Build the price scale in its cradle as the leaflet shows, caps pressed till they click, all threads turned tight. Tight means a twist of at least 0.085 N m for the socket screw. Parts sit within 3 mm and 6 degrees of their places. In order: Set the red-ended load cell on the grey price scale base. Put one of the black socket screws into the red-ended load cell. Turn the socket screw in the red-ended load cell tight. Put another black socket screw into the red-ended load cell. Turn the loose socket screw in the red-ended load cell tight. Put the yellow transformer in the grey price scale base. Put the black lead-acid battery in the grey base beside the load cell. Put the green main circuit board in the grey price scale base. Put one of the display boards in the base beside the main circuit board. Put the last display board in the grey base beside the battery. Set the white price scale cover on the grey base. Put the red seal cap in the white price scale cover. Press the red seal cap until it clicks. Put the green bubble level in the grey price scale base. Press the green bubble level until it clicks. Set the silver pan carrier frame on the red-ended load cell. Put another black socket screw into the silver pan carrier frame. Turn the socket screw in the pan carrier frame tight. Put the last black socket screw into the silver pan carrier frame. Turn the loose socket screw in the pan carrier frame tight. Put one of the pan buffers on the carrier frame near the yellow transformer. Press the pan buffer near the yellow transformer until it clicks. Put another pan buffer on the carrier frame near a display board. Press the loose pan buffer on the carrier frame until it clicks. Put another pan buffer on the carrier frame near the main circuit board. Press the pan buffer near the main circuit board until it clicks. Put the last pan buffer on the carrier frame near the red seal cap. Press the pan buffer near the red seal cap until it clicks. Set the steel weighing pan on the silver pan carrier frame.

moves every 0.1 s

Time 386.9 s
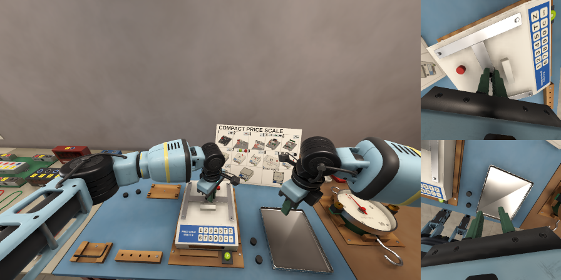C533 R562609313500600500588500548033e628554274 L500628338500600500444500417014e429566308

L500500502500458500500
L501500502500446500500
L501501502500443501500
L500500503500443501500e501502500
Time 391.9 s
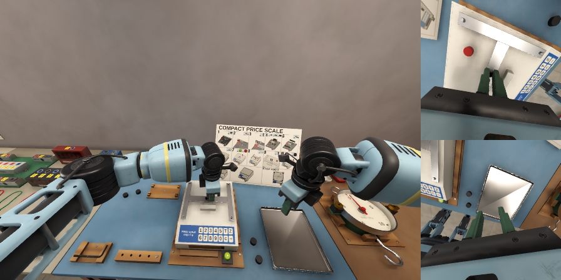C533 R562609313500600500588500548033e628554274 L500628339500600500501500400008e429567308

L499500498500553500500
L499500498500544500500
L499500499501528500500e499495500
L499500500500503500506
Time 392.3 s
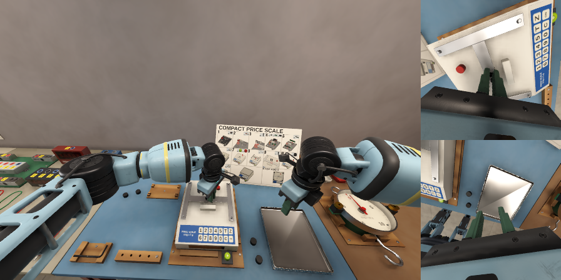C533 R562609313500600500588500548033e628554274 L500628338500600500442500418008e429566308

L500500501500473500500
L501500502500453500500
L501500502500448500500e502503500
L500500503500447500500
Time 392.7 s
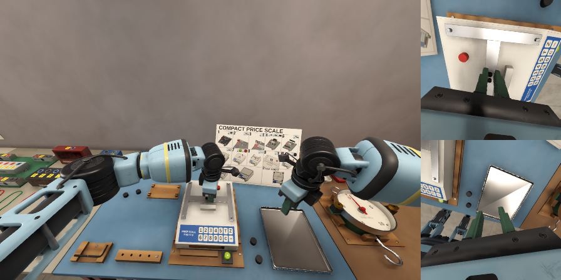C533 R562609313500600500588500548033e628554274 L500628339500600500494500400014e429567308

L500500503500447500500
L499501502499456500500
L500500501499472500500
L500500500500498500493e501497501
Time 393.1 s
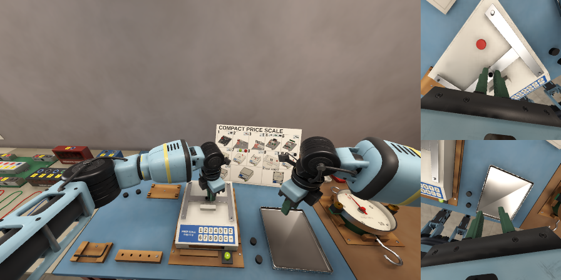C533 R562609313500600500588500548033e628554274 L500628340500600500554500416014e430569307

L501500499501527500500e500494502
L500500498501546500500
L500500498500552500500
L499500498500552500497
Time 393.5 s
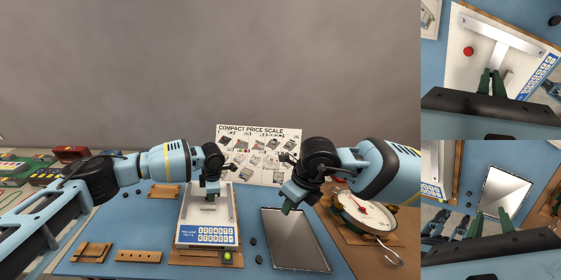C533 R562609313500600500588500548033e628554274 L500628339500600500501500400008e429567308

L499500498500552500500e499494501
L499500498500544500500
L499500499500528500500
L499500500500503500506
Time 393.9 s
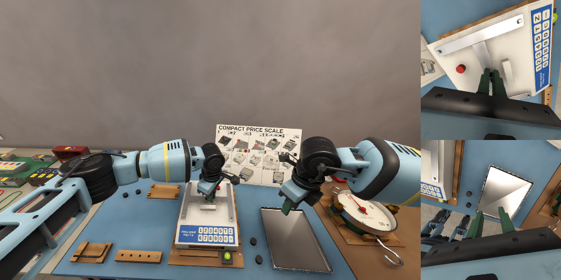C533 R562609313500600500588500548033e628554274 L500628338500600500442500418008e429565308

L500500501500473500500
L501500502500454500500
L501500502500448500500e503502499
L500500503500448501500
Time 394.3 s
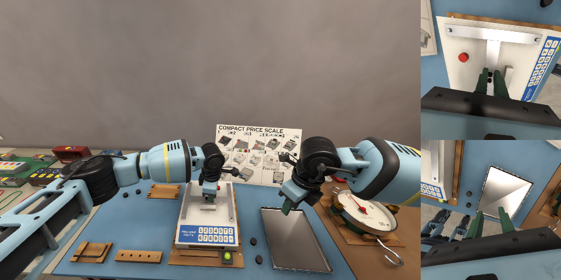C533 R562609313500600500588500548033e628554274 L500628338500600500484500401014e429567307

L500500503500447500500
L500502501499456500500
L499500501500472500500e500500501
L500499500500498500493
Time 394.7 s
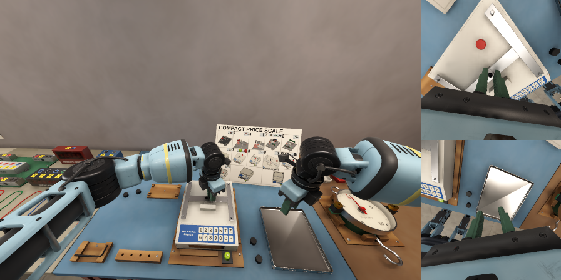C533 R562609313500600500588500548033e628554275 L500628340500600500551500414014e430568307

L501499499500528500500
L501500498500546500500
L500500498500552500500
L500500498500552499500e498494501
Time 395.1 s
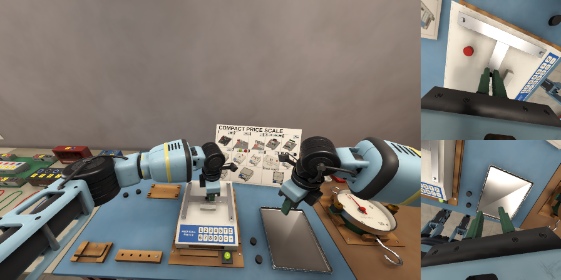C533 R562609313500600500588500548033e628554274 L500628339500600500501500400008e430567308

L499500498500552499497
L499500498500544500500
L499500499500528500500
L500500500500502500506
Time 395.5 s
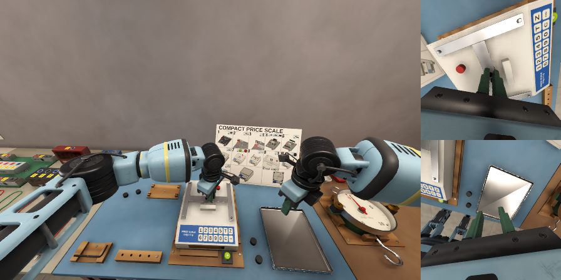C533 R562609313500600500588500548033e628554274 L499628338500600500442500418008e429566308

L501500501500470500500
L501500502500450500500e502501500
L500500503500444501500
L500499503500443501500
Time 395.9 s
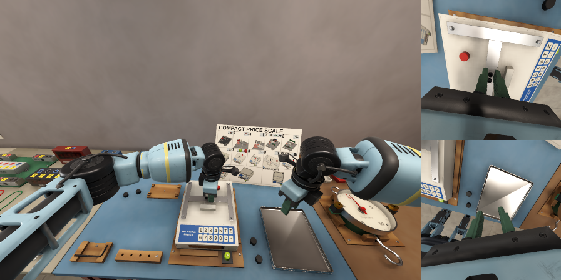C533 R562609313500600500588500548033e628554274 L500628339500600500499500400014e430567308

L500501502500443500500
L499500502500456500500e499502500
L499500501500478500500
hold
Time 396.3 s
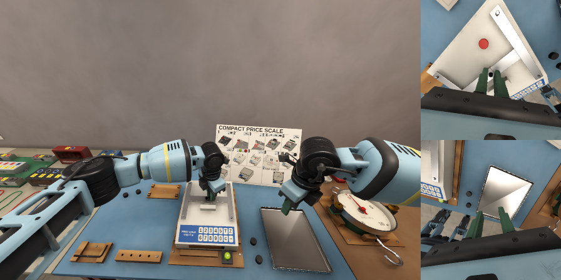C533 R562609313500600500588500548033e628554274 L499628340500600500557500418014e430568307

hold
L500500499500506500493
L500501499500514500500
L500501499500528500500
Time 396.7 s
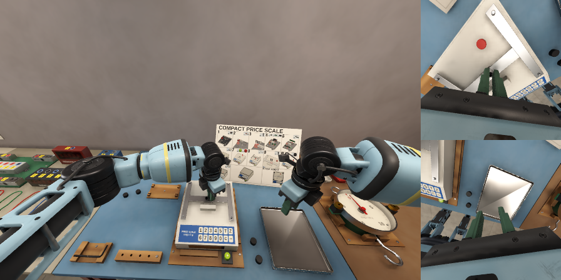C533 R562609313500600500588500548033e628554274 L500628339500600500549500413008e429568308

L501501499500540500500
L500501498500546500497
L500501498500548500500e499495501
L499501498500548500500
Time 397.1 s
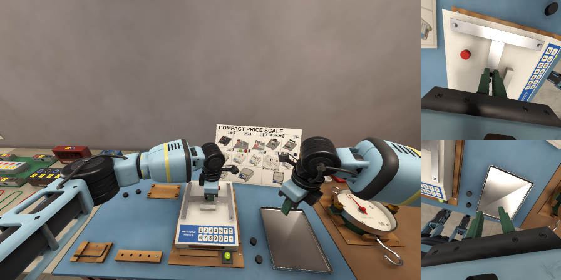C533 R562609313500600500588500548033e628554274 L500628339500600500496500400008e429567308

L499501498500545500500
L499501499500534500500
L499500499500517500506
L500500500500487500500
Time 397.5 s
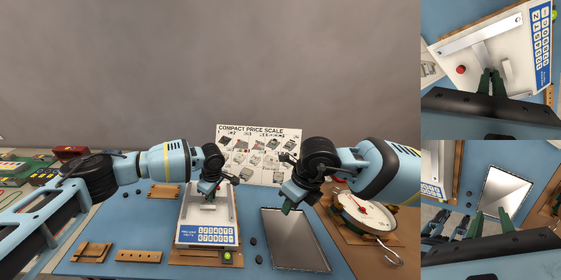C533 R562609313500600500588500548033e628554274 L499628338500600500442500419014e429566308

L501500502500461500500e501500500
L501500503500450500500
L501500503500448500500
L500501502500448500500
